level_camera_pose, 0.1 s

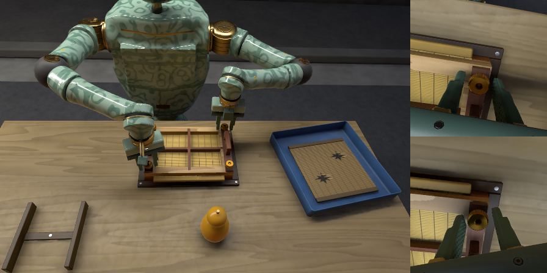R -145 721 494, 1 100 -1, -92 0 -38, 38. L 110 722 671, -1 100 1, 100 1 -2, 38. Base. Camera 800, 4 76 65, 100 -5 0
R464680373501600499408500462038 L527680418499600501600501498038 B500500500

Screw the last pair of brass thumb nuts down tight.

R464680373501600500438500421038 L527680418499600500588500548038
